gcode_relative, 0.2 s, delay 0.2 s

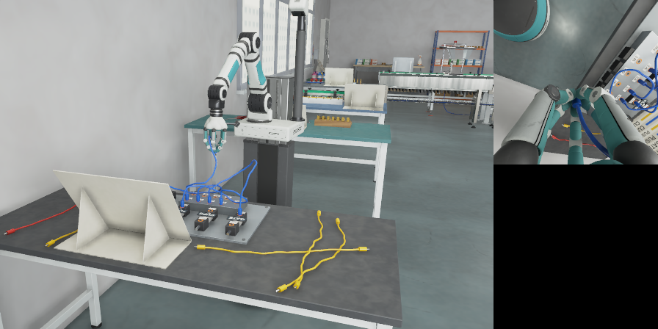R 588 8 1023, 10 0 -99, 95 -30 10, 9, tips 0 -12 145, 11 -4 147, 7 10 146, -8 10 146, -12 -4 146. Base. Camera 2193 907 1499, -87 -40 -29, -42 91 1

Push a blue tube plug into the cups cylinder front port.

G91 G1 X10.8 Y-7.9 Z25.6 A-1.2 B-0.4 C-17.6 S19.6
M100 (thumb) 0.5 0.5 -1.0
M100 (index) -1.5 0.6 -2.0
M100 (middle) 0.0 -0.9 -2.0
M100 (ring) 0.2 -1.0 -1.6
M100 (little) 1.5 0.5 -1.5
